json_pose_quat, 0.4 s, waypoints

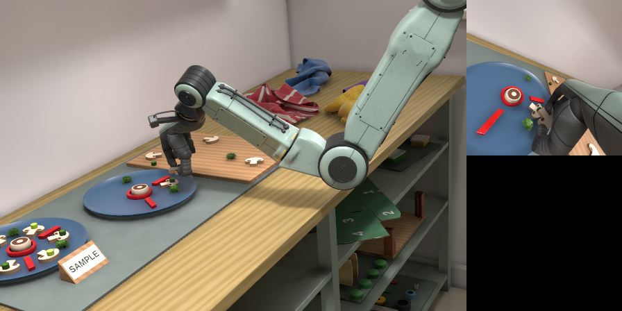R 668 117 58, 2 -1 -100, 84 -55 2, 18, tips 23 29 129, 23 81 131, 8 52 81, -13 50 72. Base. Camera -276 1278 627, 53 -78 -34, -84 -53 -10
{"arm": {"position": [0.668, 0.117, 0.058], "rotation": [0.010, 0.880, 0.475, 0.005], "gripper": 0.018, "thumb": [0.023, 0.029, 0.129], "index": [0.023, 0.081, 0.131], "middle": [0.008, 0.052, 0.081], "ring": [-0.013, 0.050, 0.072]}, "base": [0.000, 0.000, 0.000]}

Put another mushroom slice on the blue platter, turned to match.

{"arm": {"position": [0.664, 0.184, 0.036], "rotation": [0.013, 0.933, 0.360, 0.004], "gripper": 0.016, "thumb": [0.023, 0.030, 0.128], "index": [0.023, 0.078, 0.130], "ring": [-0.013, 0.049, 0.073]}}
